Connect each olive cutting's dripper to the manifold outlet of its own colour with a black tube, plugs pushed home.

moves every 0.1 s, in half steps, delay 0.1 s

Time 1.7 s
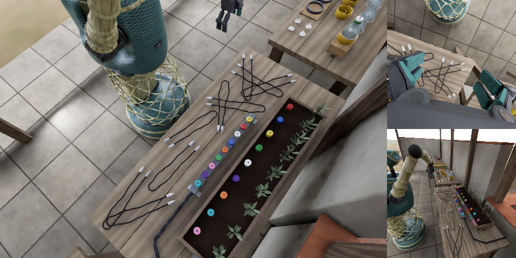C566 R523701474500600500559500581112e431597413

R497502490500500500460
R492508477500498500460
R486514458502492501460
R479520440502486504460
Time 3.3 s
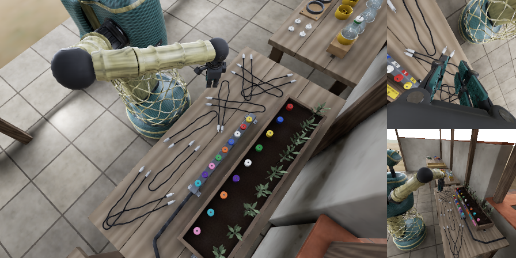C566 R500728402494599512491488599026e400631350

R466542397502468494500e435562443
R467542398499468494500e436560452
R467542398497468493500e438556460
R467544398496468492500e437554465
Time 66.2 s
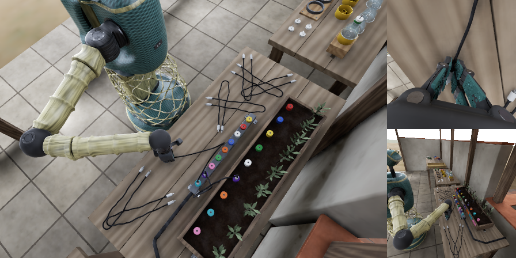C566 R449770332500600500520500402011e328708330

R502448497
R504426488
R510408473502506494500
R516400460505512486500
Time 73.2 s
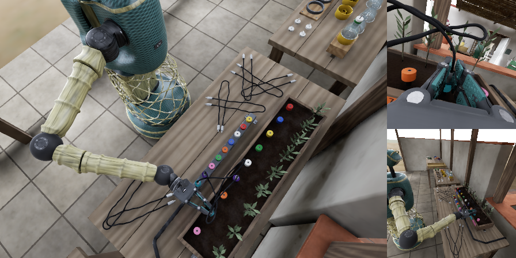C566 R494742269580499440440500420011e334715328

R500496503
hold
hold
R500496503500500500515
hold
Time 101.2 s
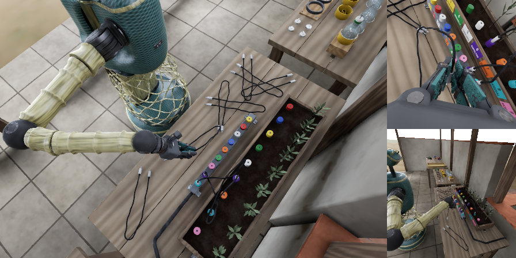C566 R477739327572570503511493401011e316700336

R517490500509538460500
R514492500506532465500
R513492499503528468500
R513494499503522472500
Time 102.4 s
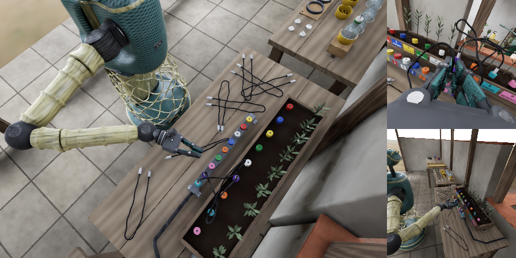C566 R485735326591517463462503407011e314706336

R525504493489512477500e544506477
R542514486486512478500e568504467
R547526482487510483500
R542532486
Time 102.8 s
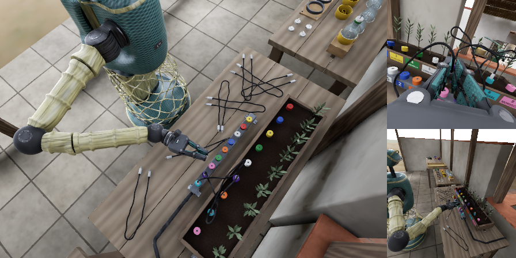C566 R493739323589500455455501411011e327707331

R528528488
R517520493
R511512498
R506506499
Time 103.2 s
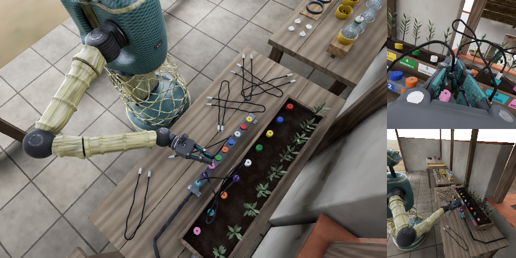C566 R497744321589499454454501411011e333707328

R501502498
hold
hold
hold
R500504500
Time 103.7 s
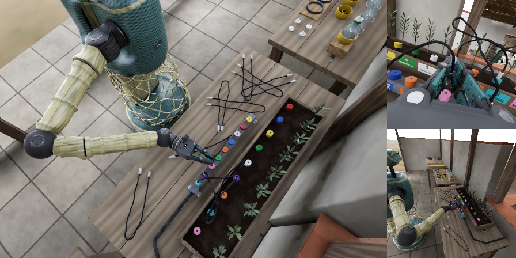C566 R498744321589499454454501411011e334707328

R498508496
R499516494
R499520494
R498520499
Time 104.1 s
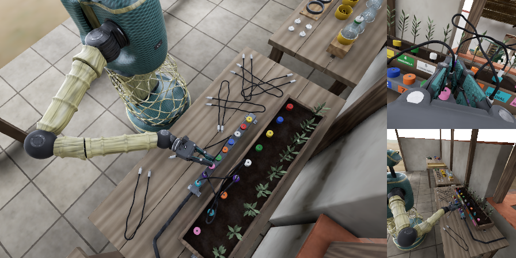C566 R497747319589499454454500411011e334708328

R500518500
R500516500
R502514501
R502516501500500503500
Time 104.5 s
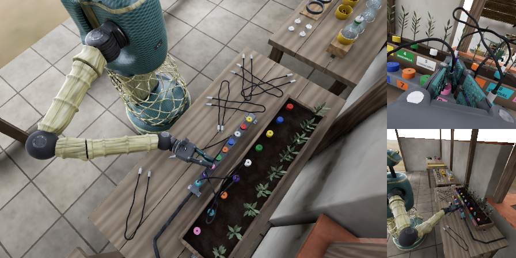C566 R497751319589498454454500411011e335709328

R502522501504500505500
R503528500504500505500
R504534498503500507500
R504538498504500508500
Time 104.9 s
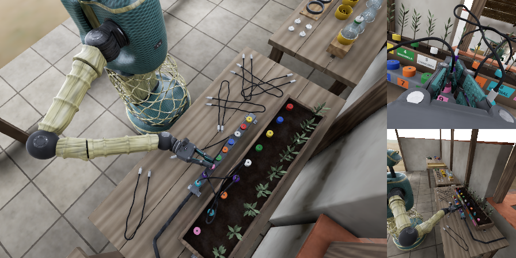C566 R497752319589499454454500411011e336709327

R504540498506500509500
hold
hold
R501524498504498505500
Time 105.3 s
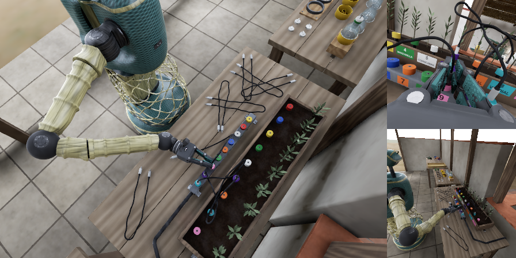C566 R497753319589500454454500411011e336709327

R501516498502498501500
R500506500501500498500
R500498500501500498500
hold
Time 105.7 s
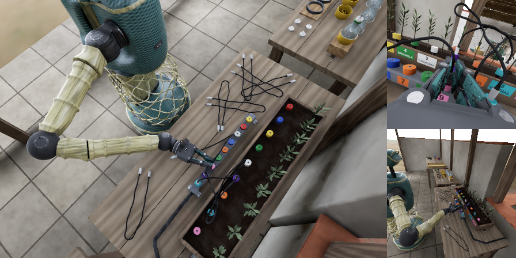C566 R497753319589499454454500411011e335709328

hold
R502496501498500499515
hold
hold
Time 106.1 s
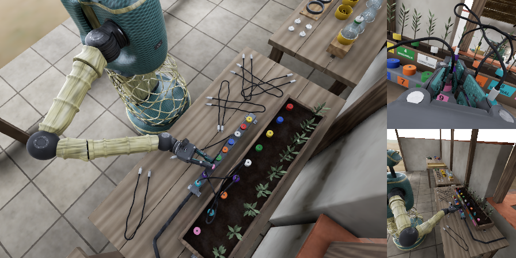C566 R497752319589498455455500411027e335709328

R499502502
R495502504
R488500506
R475498514
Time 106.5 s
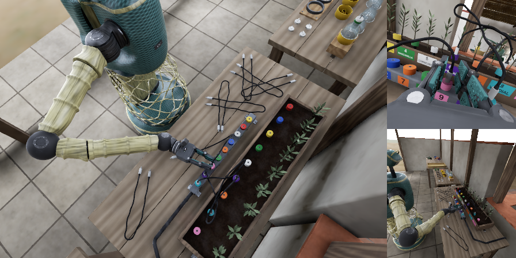C566 R496753320589498455455500411026e334709328

R458496524
R436486535500498503500
R415470543500496507500
R422464537498492513500
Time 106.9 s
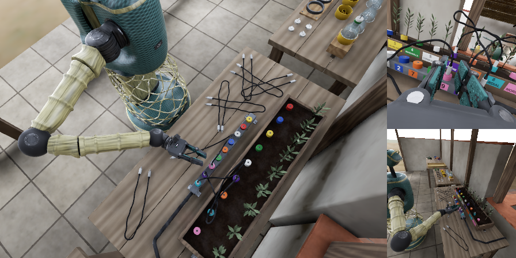C566 R482750326590501455455499410026e318710334

R452472522496486522500
R477482511496482529500
R485486507497482528500
R485484507498484523500
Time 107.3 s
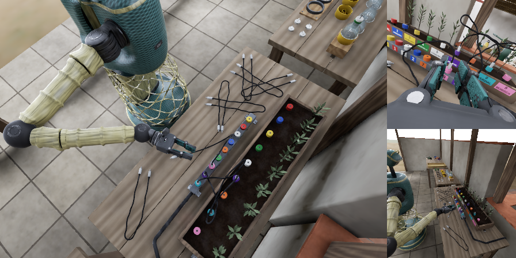C566 R475745330592517466467490406026e304711342

R489490505498486523500
R492492504498488523500
R492492504499488522500
R489490505499488522500
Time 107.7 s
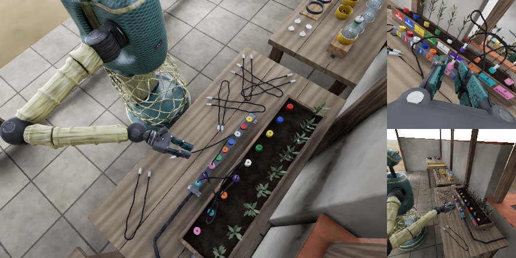C566 R472743331591532474478484404026e300712345

R489492505498488523500
R492494504499488526500
R492494504499488526500
R487492505499486532500
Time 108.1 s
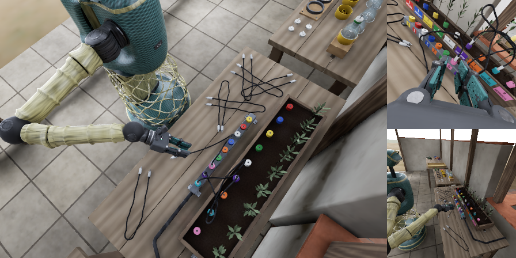C566 R470741331586548481490480403026e300711345

R481492506501482543500
R478490506503482551500
R478490506503482554500
R475490507505484555500
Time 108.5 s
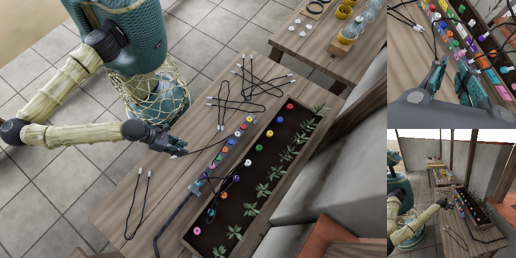C566 R465740332566574492510482402026e307707340

R474492506505488555500
R472494505506490556500
R470494503506492556500e577472464
R472496502506496553500
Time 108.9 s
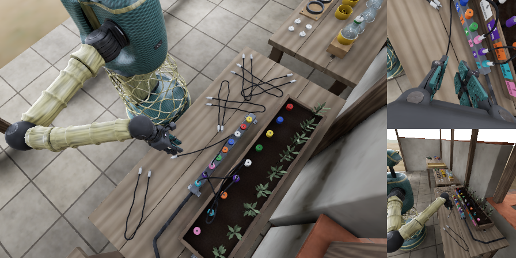C566 R459738333532595501523493403026e321701333

R473500503503500547500
R477498501500500537500
R480500500497502528500
R486500500496502519500
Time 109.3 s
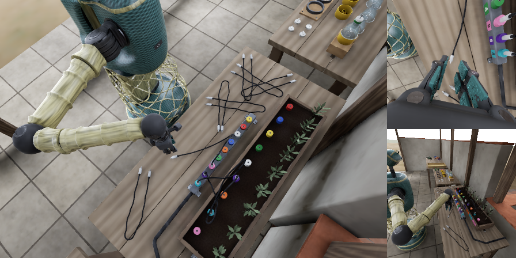C566 R453738334506600503525501403026e331697329

R493498500495500511500
hold
R500498500
hold
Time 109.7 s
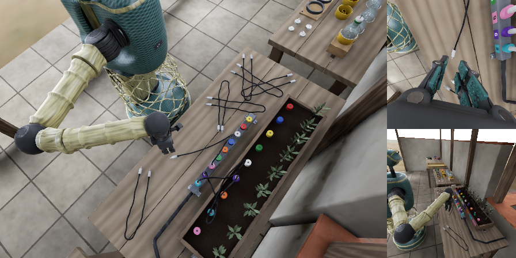C566 R453737334501600501525500403026e333696329

hold
R506508502
R514518505
R520536507
R524554507
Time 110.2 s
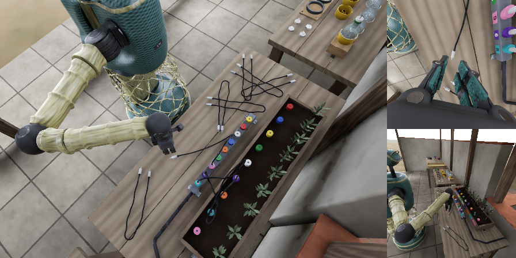C566 R454740334501600501525500403026e335696328

R524568507
R521572505
R512562504
R507546505e507516497
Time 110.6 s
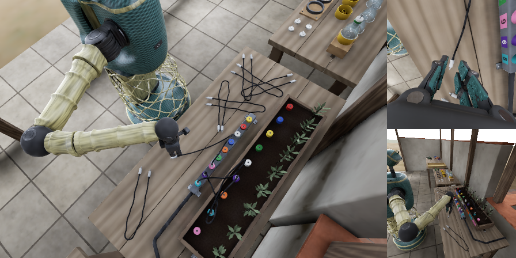C566 R459755335500600501525501403026e339698327

R503528502
R502516501
R499506502
R499502502
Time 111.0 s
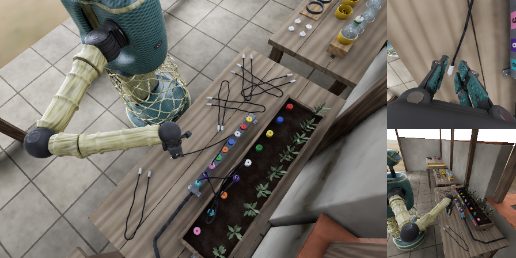C566 R460761335501600501525500403026e339700327

hold
hold
R500504500499500502500
R501510498499498502500
R502518497
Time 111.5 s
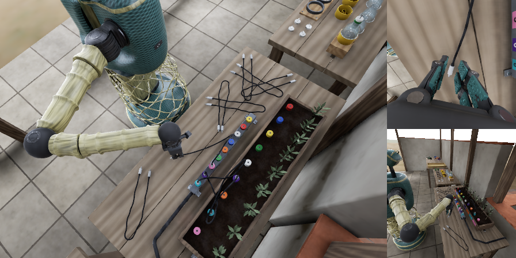C566 R460762335500600500525500403026e340700327

R502524497
R500528500
R500526500
R500520500
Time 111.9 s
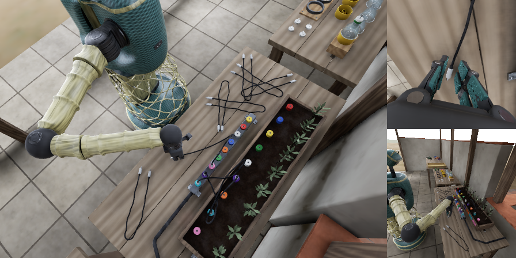C566 R460767335500600500526500403026e340702326

R502514501
R500508503
hold
R500500500
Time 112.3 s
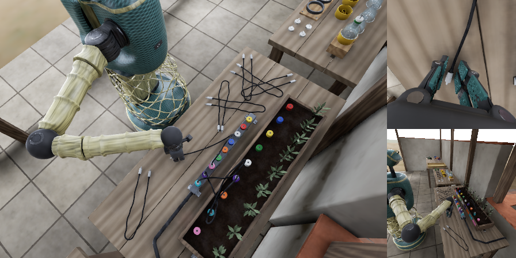C566 R460770335500600500526500403026e340702326

hold
hold
R500500503499500502474
hold
R500500500
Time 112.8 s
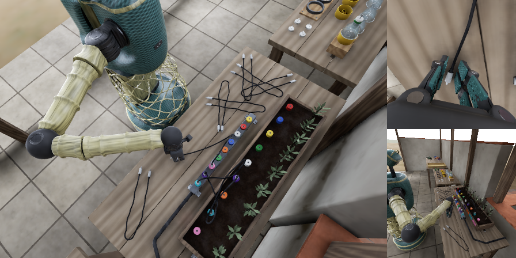C566 R460770335500600500526500403018e341702326

hold
hold
hold
R502486501
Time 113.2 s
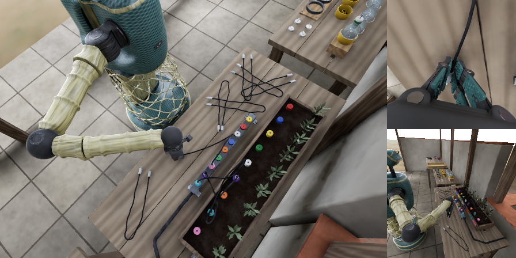C566 R460770334499600500526500403011e341702326

R500472500
R497450493
R496428482500502500500
R492408460501510496500
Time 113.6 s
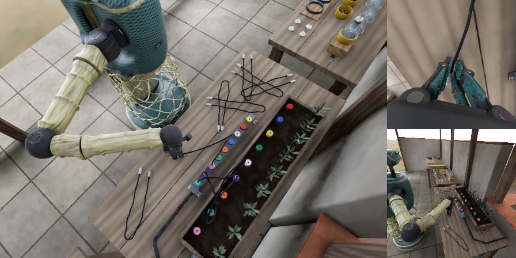C566 R459762333500600500525500403011e339699327

R489404440503518490500e466496510
R487416432507528476500
R491434430511534461500
R495448432508538454500
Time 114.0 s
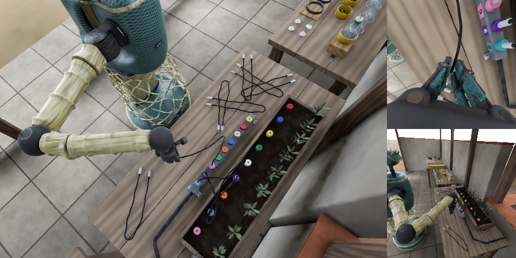C566 R457743320513599503509502400011e328700330

R498456434505540452500
R500464438502540450500
R501468440496540448500
R503472441491538447500
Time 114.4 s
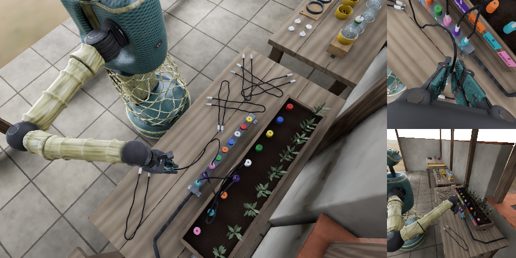C566 R457734306547588497482507402011e312704337

R505476442488538447500
R508478441483538448500
R508478444477534449500
R509482453477528456500
